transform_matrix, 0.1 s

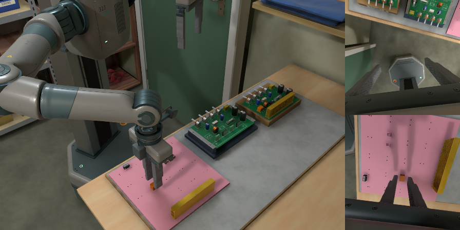R 587 -480 58, 0 0 -100, 93 -38 0, 29. L 471 -3 265, 0 0 -100, 0 -100 0, 128. Base. Camera 910 -940 753, -37 67 -64, 88 47 -2
right matrix: 0.380 0.925 0.001 0.587 0.925 -0.380 0.001 -0.480 0.001 0.001 -1.000 0.058; gripper: 0.029
left matrix: 1.000 0.000 -0.002 0.471 0.000 -1.000 0.002 -0.003 -0.002 -0.002 -1.000 0.265; gripper: 0.128
base: 0.000 0.000 0.000

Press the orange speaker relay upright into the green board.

right matrix: 0.372 0.928 0.000 0.586 0.928 -0.372 0.002 -0.481 0.002 -0.001 -1.000 0.048
left matrix: 1.000 0.001 -0.001 0.472 0.001 -1.000 0.003 -0.002 -0.001 -0.003 -1.000 0.264
